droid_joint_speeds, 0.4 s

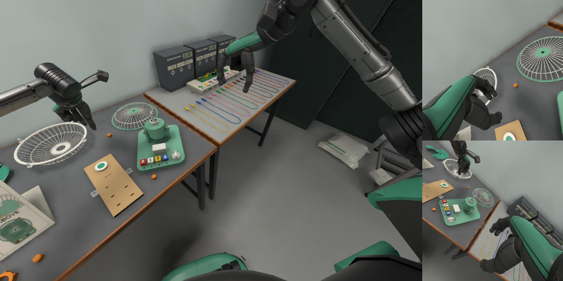R joints 74 60 -42 108 83 -84 7, 500 -221 327, 1 0 -100, 82 58 0, 62, tips 15 8 125, 24 85 126, 7 86 126, -10 40 66, -21 39 59. L joints 87 39 -84 76 48 -80 77, 653 256 162, -1 0 -100, -81 -59 0, 35, tips 15 -22 124, 23 -72 125, 6 -72 125, -10 -40 66, -22 -39 59. Torso joints 275. Base. Camera 120 -25 530, 65 -23 -72, -30 -95 3

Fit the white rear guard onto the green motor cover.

[0.00, 0.00, 0.00, 0.00, 0.00, 0.00, 0.00, 0.35, 0.000, 0.000, 0.000, 0.000, 0.000, 0.000, 0.000, 0.000, 0.000, 0.000, 0.000, 0.000, 0.000, 0.000, 0.000, -0.17, 0.26, 0.07, -0.19, -0.02, 0.30, -0.21, 0.64, 0.000, 0.000, 0.000, 0.000, 0.000, 0.000, 0.000, 0.000, 0.000, 0.000, 0.000, 0.000, 0.000, 0.000, 0.000, 0.000, 0.000, 0.000, 0.000]
